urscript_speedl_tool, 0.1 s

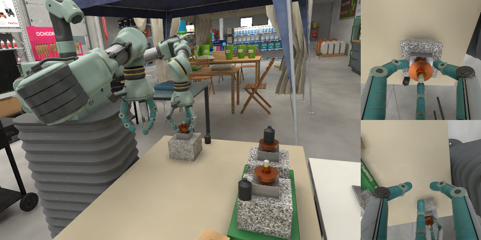R -136 247 672, 0 100 0, -40 0 92, 44, tips 0 -30 146, 26 15 146, -26 15 146. L -12 344 917, -1 100 0, -98 -1 -19, 60, tips 0 38 146, 33 -19 147, -33 -19 146. Base. Camera 476, -3 33 94, 100 8 0

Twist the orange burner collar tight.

speedl(in_tool([0.000, 0.000, 0.000, 0.00, 0.00, 0.00]), a=5) # right
rq_move(177) # right
set_thumb([0.000, 0.000, 0.000]) # right
set_index([0.000, 0.000, 0.000]) # right
set_middle([0.000, 0.000, 0.000]) # right
speedl(in_tool([0.003, 0.005, 0.008, 0.07, 0.01, -2.04]), a=5) # left
rq_move(147) # left
set_thumb([0.000, 0.000, 0.000]) # left
set_index([0.000, 0.000, 0.000]) # left
set_middle([0.000, 0.000, 0.000]) # left
set_base([0.000, 0.000, 0.00])
